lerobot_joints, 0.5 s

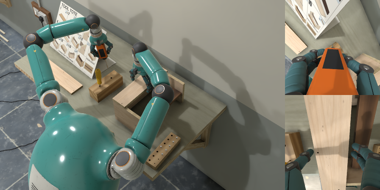R joints 131 19 -87 60 -68 88 -23, 509 116 169, -1 0 -100, 2 -100 0, 99, tips 0 -59 146, 12 58 146, -12 57 147. L joints 136 96 -102 100 -74 86 -9, 499 387 224, 15 1 -99, 77 -63 11, 35, tips 0 26 145, 12 -26 146, -12 -26 146. Torso joints 418. Base. Camera -421 -826 1605, 46 46 -76, 68 -73 -3
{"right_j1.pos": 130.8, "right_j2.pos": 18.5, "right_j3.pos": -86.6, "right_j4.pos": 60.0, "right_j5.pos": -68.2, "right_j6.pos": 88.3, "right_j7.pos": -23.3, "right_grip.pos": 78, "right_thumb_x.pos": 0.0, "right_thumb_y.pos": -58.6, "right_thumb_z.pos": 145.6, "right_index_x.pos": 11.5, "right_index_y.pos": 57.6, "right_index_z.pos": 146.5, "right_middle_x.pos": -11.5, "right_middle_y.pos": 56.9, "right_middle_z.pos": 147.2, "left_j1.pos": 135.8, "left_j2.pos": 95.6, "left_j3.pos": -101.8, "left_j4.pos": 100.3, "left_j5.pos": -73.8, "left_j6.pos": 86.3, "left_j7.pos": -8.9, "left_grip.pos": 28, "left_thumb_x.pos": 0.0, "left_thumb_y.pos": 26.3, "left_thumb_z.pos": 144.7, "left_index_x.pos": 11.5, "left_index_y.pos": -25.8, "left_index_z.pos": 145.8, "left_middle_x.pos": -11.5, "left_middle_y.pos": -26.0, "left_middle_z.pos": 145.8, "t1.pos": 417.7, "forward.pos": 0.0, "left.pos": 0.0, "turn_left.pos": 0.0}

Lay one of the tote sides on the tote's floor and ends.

{"right_j1.pos": 132.3, "right_j2.pos": 18.6, "right_j3.pos": -85.7, "right_j4.pos": 58.6, "right_j5.pos": -67.3, "right_j6.pos": 90.3, "right_j7.pos": -24.0, "right_grip.pos": 79, "right_thumb_x.pos": 0.0, "right_thumb_y.pos": -58.8, "right_thumb_z.pos": 145.5, "right_index_x.pos": 11.5, "right_index_y.pos": 57.0, "right_index_z.pos": 147.2, "right_middle_x.pos": -11.5, "right_middle_y.pos": 57.0, "right_middle_z.pos": 147.1, "left_j1.pos": 135.9, "left_j2.pos": 95.6, "left_j3.pos": -101.7, "left_j4.pos": 100.3, "left_j5.pos": -73.8, "left_j6.pos": 86.5, "left_j7.pos": -8.9, "left_grip.pos": 16, "left_thumb_x.pos": 0.0, "left_thumb_y.pos": -10.5, "left_thumb_z.pos": 126.9, "left_index_x.pos": 11.5, "left_index_y.pos": 2.6, "left_index_z.pos": 135.5, "left_middle_x.pos": -11.5, "left_middle_y.pos": 4.8, "left_middle_z.pos": 132.9, "t1.pos": 417.8, "forward.pos": -0.1, "left.pos": 0.0, "turn_left.pos": 0.0}
